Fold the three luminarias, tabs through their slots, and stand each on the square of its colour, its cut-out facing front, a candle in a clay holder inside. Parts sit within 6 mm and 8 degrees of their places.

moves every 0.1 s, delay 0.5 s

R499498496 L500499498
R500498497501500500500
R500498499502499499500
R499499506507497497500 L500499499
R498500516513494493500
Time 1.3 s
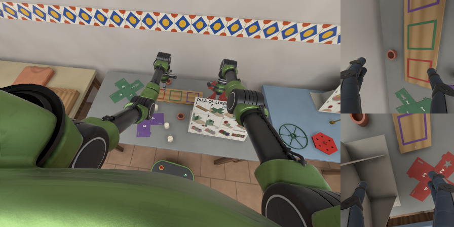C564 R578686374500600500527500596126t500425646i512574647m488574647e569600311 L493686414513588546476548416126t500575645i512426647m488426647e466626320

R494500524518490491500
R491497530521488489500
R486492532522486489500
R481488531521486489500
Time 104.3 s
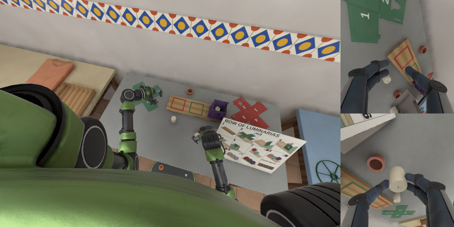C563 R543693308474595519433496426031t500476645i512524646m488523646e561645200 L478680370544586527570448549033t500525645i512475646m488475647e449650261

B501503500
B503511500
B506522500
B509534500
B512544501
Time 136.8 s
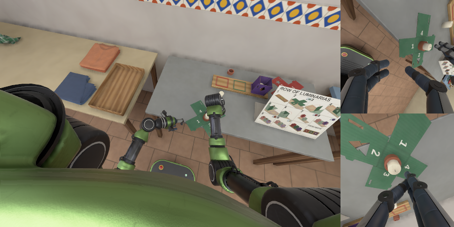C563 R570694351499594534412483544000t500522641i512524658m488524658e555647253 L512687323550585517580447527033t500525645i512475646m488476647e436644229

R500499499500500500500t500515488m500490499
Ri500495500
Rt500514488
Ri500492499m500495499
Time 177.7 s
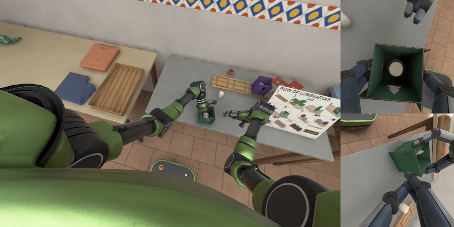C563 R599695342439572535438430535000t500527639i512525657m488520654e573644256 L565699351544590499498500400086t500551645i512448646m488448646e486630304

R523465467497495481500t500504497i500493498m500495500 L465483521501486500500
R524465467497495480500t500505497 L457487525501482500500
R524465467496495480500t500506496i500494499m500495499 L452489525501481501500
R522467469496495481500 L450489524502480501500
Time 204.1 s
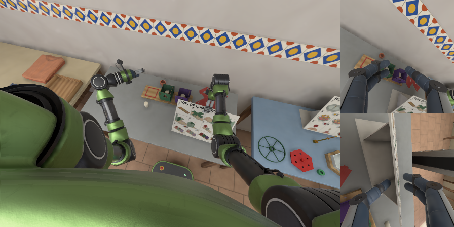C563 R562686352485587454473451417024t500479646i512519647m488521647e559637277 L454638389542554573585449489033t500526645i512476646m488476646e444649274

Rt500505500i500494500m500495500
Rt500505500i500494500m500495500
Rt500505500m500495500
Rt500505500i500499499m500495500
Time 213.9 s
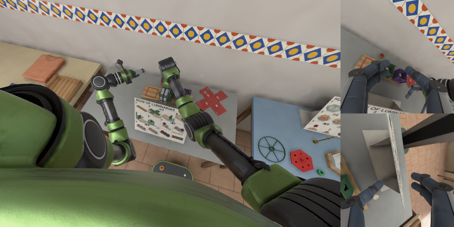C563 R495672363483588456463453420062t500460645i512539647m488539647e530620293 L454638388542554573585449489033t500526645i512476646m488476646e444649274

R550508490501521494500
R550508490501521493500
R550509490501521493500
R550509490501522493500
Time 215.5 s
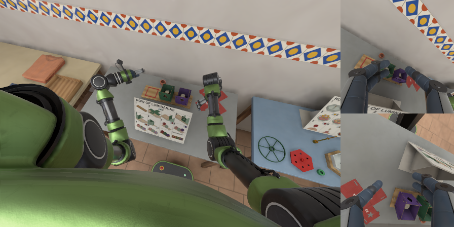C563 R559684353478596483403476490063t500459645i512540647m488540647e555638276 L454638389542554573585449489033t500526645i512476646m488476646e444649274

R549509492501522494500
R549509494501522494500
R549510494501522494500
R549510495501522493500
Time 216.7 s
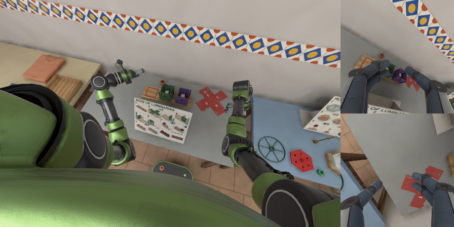C563 R612694347494600498423496564063t500459645i512540647m488540647e573635277 L454638389542554573585449489033t500526645i512476646m488476646e444649274

hold
hold
hold
hold
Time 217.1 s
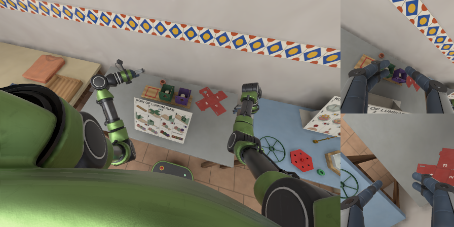C563 R624697344499600500436499577063t500459645i512540647m488540647e578633279 L454638389542554573585449489033t500526645i512476646m488476646e443649274

hold
hold
R499500500
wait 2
R499499499
hold
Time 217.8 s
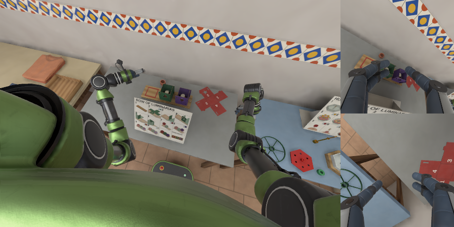C563 R626697344500600500438500578063t500459645i512540647m488540647e579632279 L454638389542554573585449489033t500526645i512476646m488476646e443649274

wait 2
B500501500
B500505500
B500511500
B500517500
B500522500
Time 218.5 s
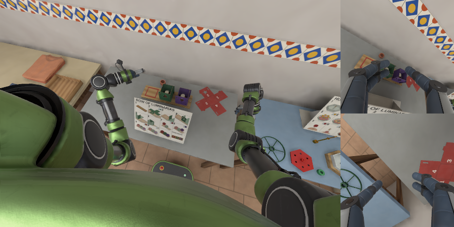C563 R626697344500600500438500578063t500459645i512540647m488540647e578632279 L454638389542554573585449489033t500526645i512476646m488476646e443649274

B500527500
B500533500
B500538500
B500542501
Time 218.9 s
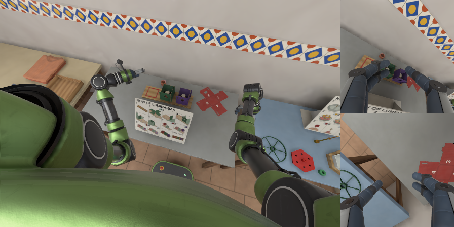C563 R625697344500600500438500578063t500459645i512540647m488540647e577632280 L453638389541554573585449489033t500526645i512476646m488476646e442649274

B500546501
B500551500
B500555500
B500558500
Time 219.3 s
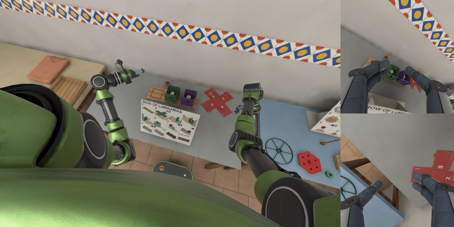C563 R625697344500600500438500578063t500459645i512540647m488540647e580632279 L453638389541554573585449489033t500526645i512476646m488476646e445649274

B500561501
B500564500
B500567500
B500568500
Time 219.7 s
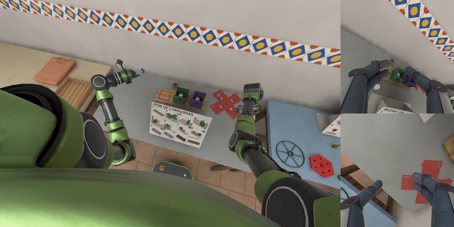C563 R625697344500600500438500578063t500459645i512540647m488540647e578632280 L454638389541554573585449489033t500526645i512476646m488476646e443649274

B500569501
B500570501
B500571501
B500571500
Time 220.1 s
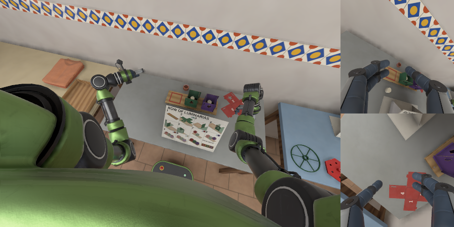C563 R625697344500600500438500578063t500459645i512540647m488540647e581632278 L454638389542554573585449489033t500526645i512476646m488476646e447649273

B500571500
B500570500
B500568501
B500566501
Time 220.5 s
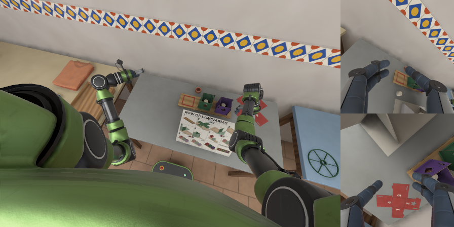C563 R626697344500600500438500578063t500459645i512540647m488540647e578632279 L454638389542554573585449489033t500526645i512476646m488476646e443649274

B500564500
B500562500
B500559500
B500555501
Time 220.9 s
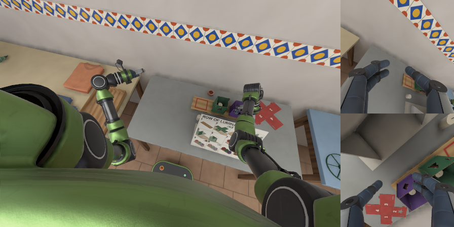C563 R626697344500600500438500578063t500459645i512540647m488540647e579632279 L454638388542554573585449489033t500526645i512476646m488476646e444649274

B500551500
B500547500
B500542500
B500537501
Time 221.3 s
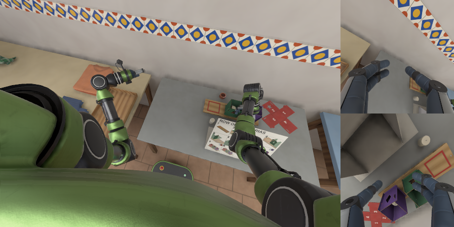C563 R626697344500600500438500578063t500459645i512540647m488540647e579632279 L454638388542554573585449489033t500526645i512476646m488476646e444649274

B500533500
B500528500
B500522500
B500516500
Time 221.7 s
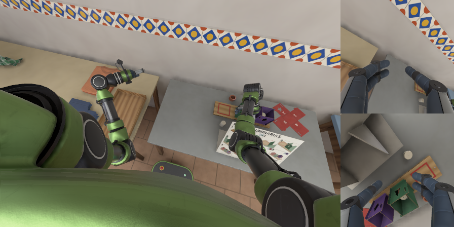C563 R626697344500600500438500578063t500459645i512540647m488540647e579632279 L454638388542554573585449489033t500526645i512476646m488476646e444649274

B500511500
B500506500
hold
hold
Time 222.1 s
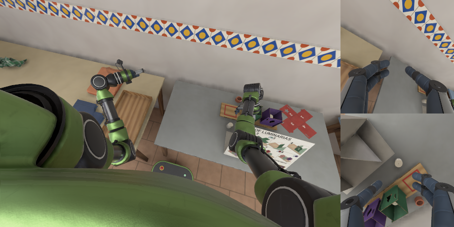C563 R626697344500600500438500578063t500459645i512540647m488540647e580632279 L454638388542554573585449489033t500526645i512476646m488476646e445649273

hold
hold
hold
hold
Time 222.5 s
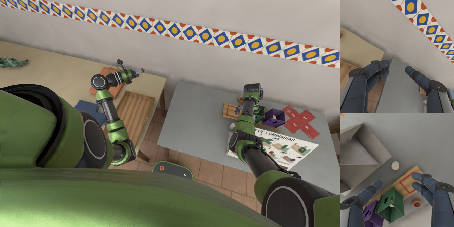C563 R626697344500600500438500578063t500459645i512540647m488540647e579632279 L454638388542554573585449489033t500526645i512476646m488476646e444649274

R499502499 L499502499
R500508499e501507502 L500508499e500508501
R500516499e501516502 L501516498e500517501
R500525499e501523502 L501525498e500525501
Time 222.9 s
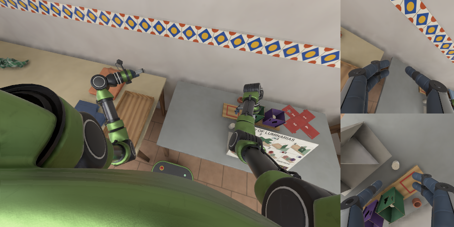C563 R625697344500600500438500578063t500459645i512540647m488540647e578632279 L454638389542554573585449489033t500526645i512476646m488476646e443649274

R500531499e501525502 L500531499e500527500
R500530499e501525502 L499530499e500527500
R500528499e501525502 L499529499e500527500
R500525499e501525501 L500525499e500526501
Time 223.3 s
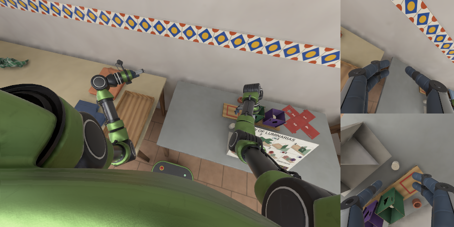C563 R626698344500600500438500578063t500459645i512540647m488540647e579632280 L454639389542554573585449489033t500526645i512476646m488476646e444649274

R500526498e501525501 L500525498e500526501
R500525498e501525501 L500525499e500526502
R500525499e501525501 L500525499e500526502
R500524499e501525502 L500524499e499526502
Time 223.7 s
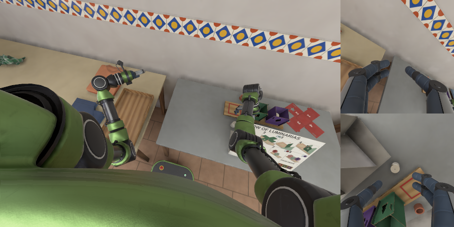C563 R626699344500600500438500578063t500459645i512540647m488540647e579632280 L454640388542554573585449489033t500526645i512476646m488476646e444649273

R500520499e500525501 L500520499e499526503
R500513499e500520501 L500513499e499519503
hold
hold
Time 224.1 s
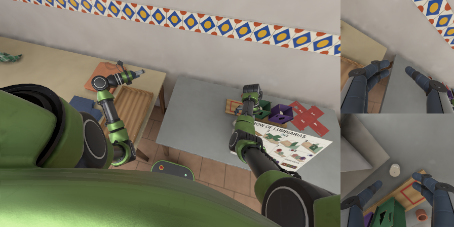C563 R626699344500600500438500578063t500459645i512540647m488540647e579632280 L454640389542554573585449489033t500526645i512476646m488476646e444649274

hold
R499501498
R500505498
R501512496
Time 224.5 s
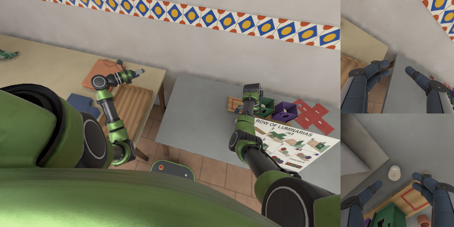C563 R626697344500600500438500578063t500459645i512540647m488540647e578632279 L454638389542554573585449489033t500526645i512476646m488476646e444648274

R503519495
R504523495
R503524496
R502523497
R500520498
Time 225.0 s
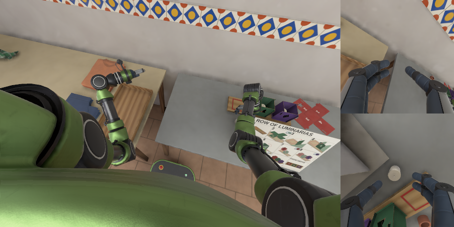C563 R626698344500600500438500578063t500459645i512540647m488540647e579632279 L454638389542554573585449489033t500526645i512476646m488476646e444649274

R500517498
R499510499
hold
hold
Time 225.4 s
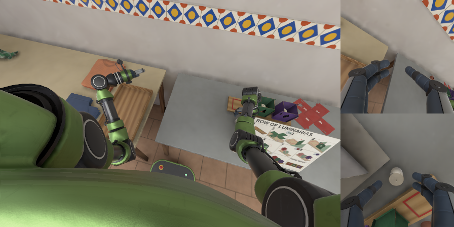C563 R627705343500600500438500578063t500459645i512540647m488540647e579632280 L454638389542554573585449489033t500526645i512476646m488476646e443649274

hold
Rt500504500i500496500m500496500
Rt500512500i500488500m500488500
Rt500512500i500488500m500488500
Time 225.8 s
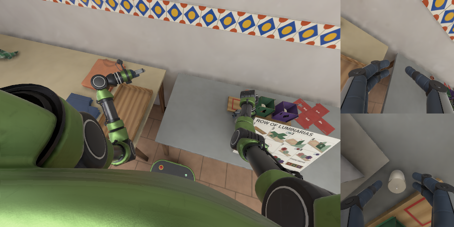C563 R627711342500600500438500578063t500459645i512540647m488540647e580630281 L454638389542554573585449489033t500526645i512476646m488476646e443649274

Rt500512500i500488500m500488500
Rt500512500i500487500m500488500
Rt500503499i500497499m500498499
Rt500506499i500495499m500495499
Rt500509497i500495498m500493498
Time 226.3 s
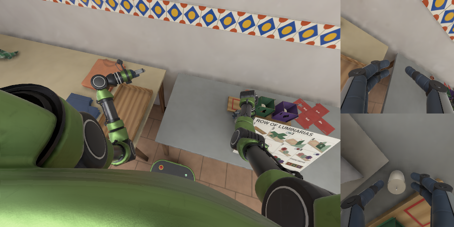C563 R627711342500600500438500578051t500466645i512534647m488534647e580630281 L454638389542554573585449489033t500526645i512476646m488476646e443649274

Ri500493498m500492498
hold
Rt500505499i500495499m500493499
hold
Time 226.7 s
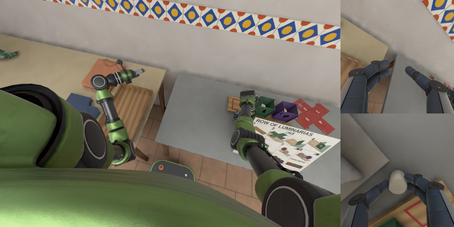C563 R627711342500600500438500578032t500475645i512524646m488526646e580630281 L454638389542554573585449489033t500526645i512476646m488476646e443649274

hold
Ri500496499
hold
R501500499
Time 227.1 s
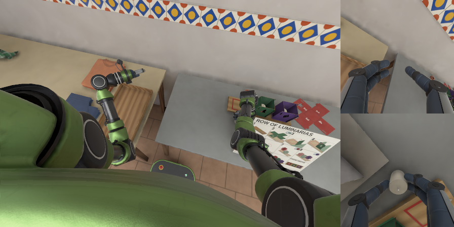C563 R627711342500600500438500578030t500476645i512523646m488525646e580630281 L454638389542554573585449489033t500526645i512476646m488476646e443649274

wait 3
R500491499
R500482499
R499468499
R498459501500499500500
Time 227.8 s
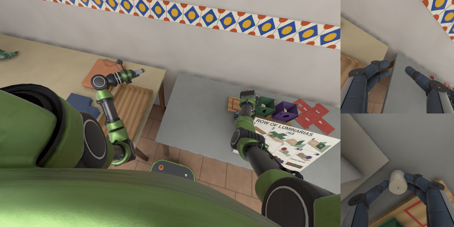C563 R627711342500600500438500578030t500476645i512522646m488525647e580630281 L454638389542554573585449489033t500526645i512476646m488476646e444649274

R493457506500496500500
R487460513500491500500t500507498i500495499m500493498
R480467523500486500500t500508498m500492498
R474473532500481501500t500506498i500496499m500494498
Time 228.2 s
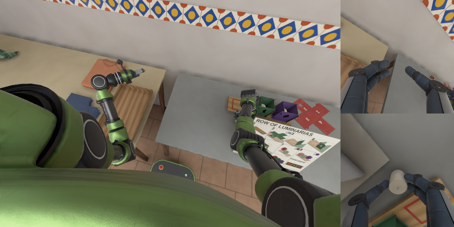C563 R627708342500600500438500578030t500476645i512522646m488525647e580631280 L454638389542554573585449489033t500526645i512476646m488476646e443649274

R471477535499479501500
R470479535499478501500
R470480533500478501500
R469482531500477501500
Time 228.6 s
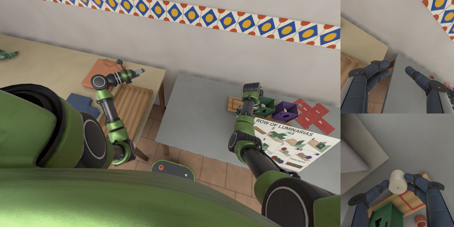C563 R624694345500600500433500574030t500476645i512522646m488524647e578633279 L454638389542554573585449489033t500526645i512476646m488476646e443649274

R470483528500477501500
R471483525500477500500 L500499498
R473484522500478500500
R474485520500478500500
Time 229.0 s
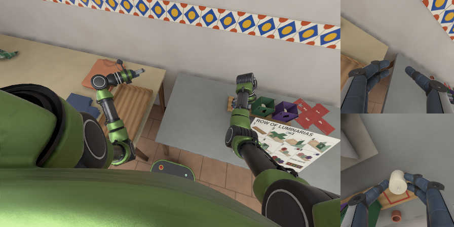C563 R614686358499600499415500553030t500476645i512522646m488525646e573629286 L454638389542554573585449489033t500526645i512476646m488476646e444649274

R476486517499478501500
R479487514499477501500
R481489512499477501500
R483490509500478500500
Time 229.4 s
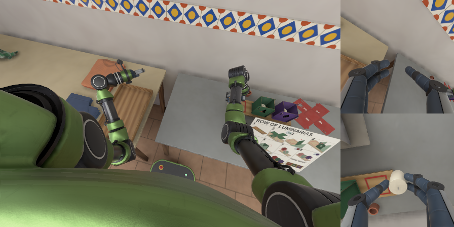C563 R604680368499600498404500529030t500476645i512522646m488525646e569627289 L454638388542554573585449489033t500526645i512476646m488476646e444649274

R485491507500479500500
R487492505500481500500
R491494504500485500500
R493496502500489500500
